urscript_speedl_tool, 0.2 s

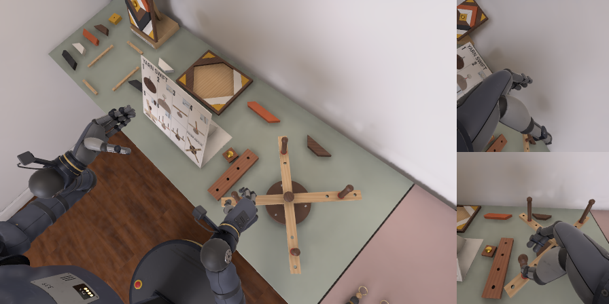R -109 785 152, -28 82 50, 86 -2 51, 33, tips 15 21 124, 25 70 125, 7 69 125, -10 42 58, -22 41 52. L -345 523 280, 99 9 13, 13 -3 -99, 96, tips 15 12 123, 21 -106 124, 4 -106 125, -13 -107 122, -28 -104 102. Base. Camera 1014, -16 92 36, 99 17 0

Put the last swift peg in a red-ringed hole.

speedl(in_tool([0.069, 0.006, -0.160, 0.00, 0.00, 0.00]), a=5) # right
rq_move(105) # right
set_thumb([0.000, -0.015, 0.000]) # right
set_index([-0.002, 0.018, 0.000]) # right
set_middle([0.000, 0.017, 0.000]) # right
set_ring([0.000, -0.005, 0.019]) # right
set_little([0.004, -0.006, 0.014]) # right
speedl(in_tool([0.000, 0.000, 0.000, 0.00, 0.00, 0.00]), a=5) # left
rq_move(0) # left
set_thumb([0.000, 0.000, 0.000]) # left
set_index([0.000, 0.000, 0.000]) # left
set_middle([0.000, 0.000, 0.000]) # left
set_ring([0.000, 0.000, 0.000]) # left
set_little([0.000, 0.000, 0.000]) # left
set_base([0.000, 0.000, 0.00])
